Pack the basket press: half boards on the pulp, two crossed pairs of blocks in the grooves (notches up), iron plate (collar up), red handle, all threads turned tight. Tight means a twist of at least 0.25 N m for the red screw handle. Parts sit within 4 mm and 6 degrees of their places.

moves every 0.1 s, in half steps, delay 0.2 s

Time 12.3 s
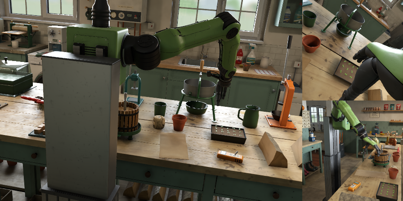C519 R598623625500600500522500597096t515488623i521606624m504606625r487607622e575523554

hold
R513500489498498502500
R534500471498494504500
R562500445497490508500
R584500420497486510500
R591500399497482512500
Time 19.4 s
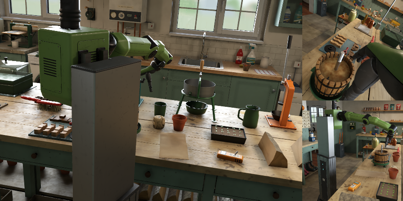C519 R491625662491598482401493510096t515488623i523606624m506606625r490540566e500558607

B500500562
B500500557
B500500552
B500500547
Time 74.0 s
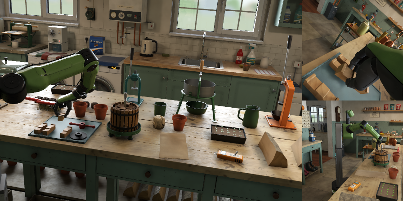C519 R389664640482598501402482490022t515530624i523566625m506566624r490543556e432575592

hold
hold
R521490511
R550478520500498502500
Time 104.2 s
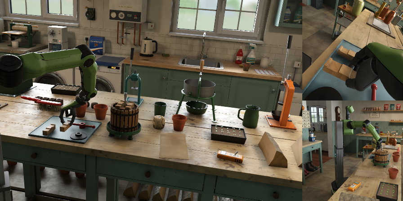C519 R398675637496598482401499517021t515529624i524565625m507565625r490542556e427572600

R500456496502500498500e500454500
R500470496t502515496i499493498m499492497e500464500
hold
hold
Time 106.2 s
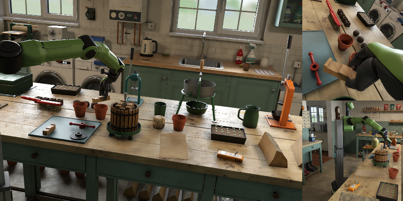C519 R446642668496599486455510589021t515529624i524565625m506565625r490543556e431561597

R608472500510564501500
R609482480508562503500
R600492463505556508500
R563506449499532512500
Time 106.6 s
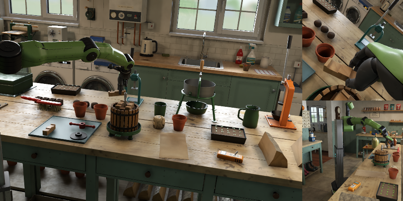C519 R469634672493600497499503600021t515529624i524565625m506565625r490543556e433564594

R522516446493510515500
R499524456493498513500
R494524470495496508500
R495514484
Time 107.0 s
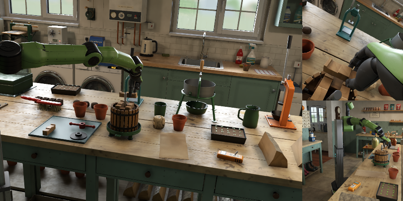C519 R482635662485599499524505597021t515529624i524565625m506565625r490543556e437568589

hold
R498500500
hold
hold
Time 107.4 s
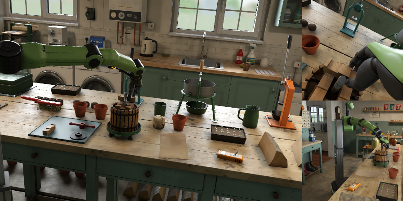C519 R482638658481598496523508597021t515529624i524565625m506565625r490543556e438569588

R498502494500498502500
R495504490500498504500
R495506492
R498506496
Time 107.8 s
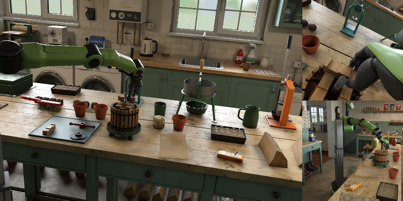C519 R482638658481598496523508597021t515529624i524565625m506565625r490543556e438569587

R498506500
R498504500502500500500
R500502502
R500502502504500498500
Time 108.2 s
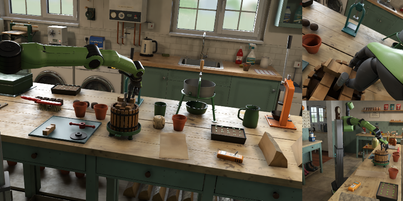C519 R481640657479598496522508597021t515529624i524565625m506565625r490543556e438570587

R500502502504500500500
R498502500504500500500
R500506496504500502500
hold
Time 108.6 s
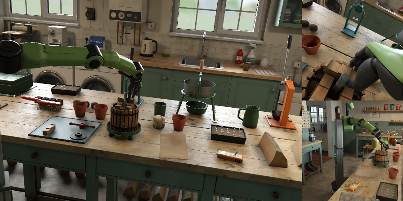C519 R481640658480598499522506597021t515529624i524565625m506565625r490543556e439570586

R500502496
hold
hold
hold
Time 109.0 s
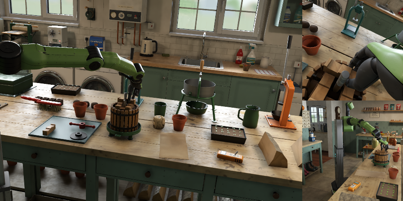C519 R481641657479598500521504598021t515529624i524565625m506565625r490543556e439571585

Rt500508498i499497499m500496499
Rt501500500i500500501m500499500
Rt500498500i500502500m500501500
Rt500497500i500503500m500503500
Rt500497500i500504500m500504500
Rt500496500i500505500m500505500r500499502
Rr500499505
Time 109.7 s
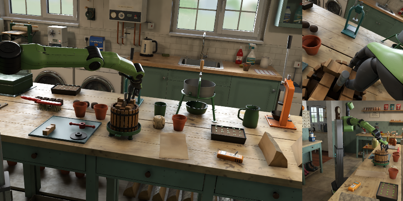C519 R481641657479598500521504598025t515526624i524566626m506566626r490543556e439571585

Rt500498500r500499506
Rr500499505
Rr500499505
R500488500500500502500r500499504
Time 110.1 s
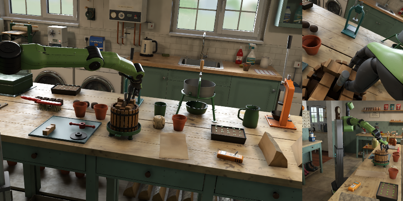C519 R481641657479598500521504598034t515522624i524571626m506571626r490542560e439571585

R500466500498498504500
R501450510500496502500
R502448524506494494500r500500501
R491454537509492491500
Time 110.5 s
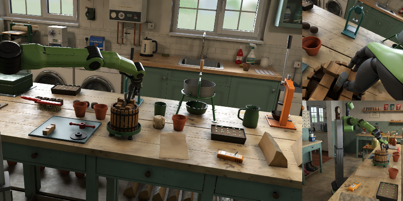C519 R481640657478598500521505598034t515522624i524572626m506571626r490540565e439571586

R475458546510490495500
R451456550508486501500t500497500i500503500m500503500
R426446552505482510500
R411442547501480514500
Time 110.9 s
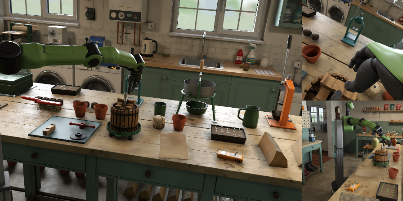C519 R480630663481598503516500599034t515522624i524572626m506571626r490540566e437568589

R409444541499480514500
R420454530497482512500
R441466520497488510500
R467480510498494506500
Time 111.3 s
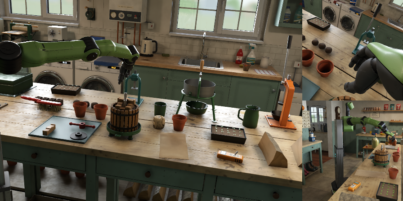C519 R463618674473596501502499600040t515519624i524575626m506574626r490540566e433562594

R486490503
hold
hold
hold
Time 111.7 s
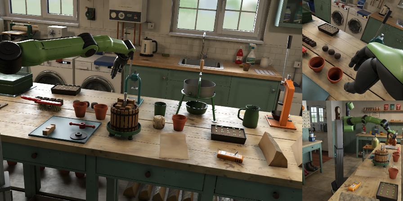C519 R454613677468595498496501600040t515519624i524575626m506574626r490540566e431559596

R498504500
R498514500e502510498
R500526498e502524500
R500538498e502538498
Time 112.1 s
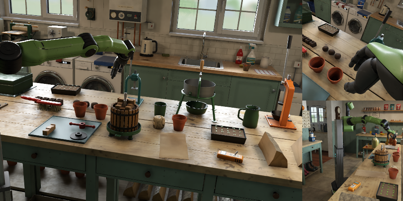C519 R454613677468595498496500600040t515519624i524575626m506574626r490540566e431559596

R500550500e502544498
R500550500e502546498
R500546500e502544498
R500542500e500542500
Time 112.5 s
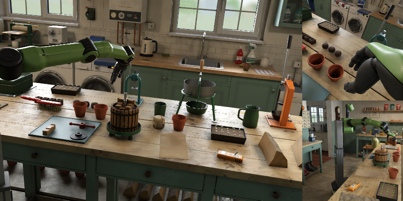C519 R454622677468595498496500600040t515519624i524575626m506574626r490540566e431565596

R500542500e500542500
R500542500500498500500e500544500
R500542500e500544500
R500544500e500544500
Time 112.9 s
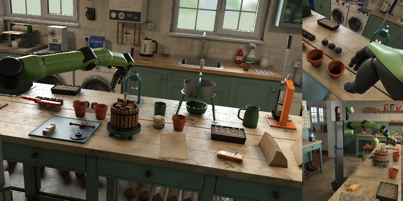C519 R454631677468595499496500600040t515519624i524575626m506574626r490540566e431574596

R500544500e500544500
R500544500e500544500
R500544500e500544500
R500542500e500544500
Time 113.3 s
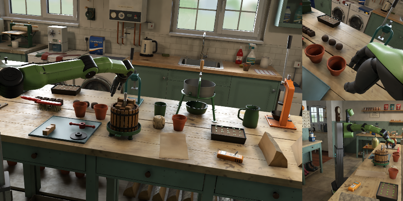C519 R454641677469595498495500600040t515519624i524575626m506574626r490540566e431584596

R500534500e498542502
R498518502e498528502
R498506500
hold
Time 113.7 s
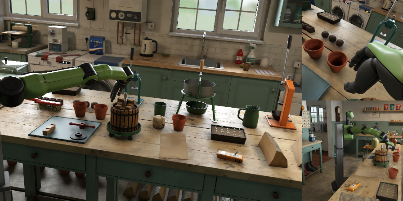C519 R454649677468595498495500600040t515519624i524575626m506574626r490540566e431593596

hold
hold
hold
R476510496498488502500
R447520490496476504500
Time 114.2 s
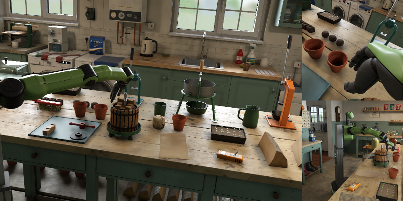C519 R454649677468595498495500600040t515519624i524575626m506574626r490540566e431595596

R416530482494460504500
R394538474492448507500
R379542467494440506500
R375540463496440506500
